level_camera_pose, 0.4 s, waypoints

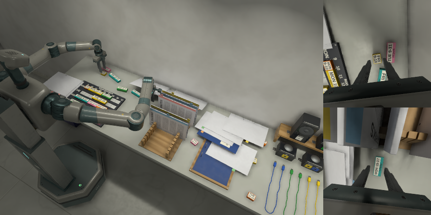R -65 1324 1124, 4 100 9, -46 10 -88, 54. L -510 1324 1522, -1 100 0, 47 0 88, 46. Base. Camera 1387, 1 77 63, 100 -2 0
R484831531504600509454510412054 L373831631499600500547500588046 B500500500

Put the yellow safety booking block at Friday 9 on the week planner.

R484831531500600500454500411054 L372831631499600500547500588046
